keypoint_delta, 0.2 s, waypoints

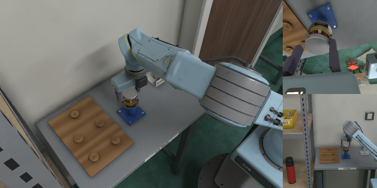R -17 673 517, -1 100 1, 85 0 53, 60. Camera 805, 0 80 59, 100 0 0

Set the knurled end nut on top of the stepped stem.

R499501501500500497499500499
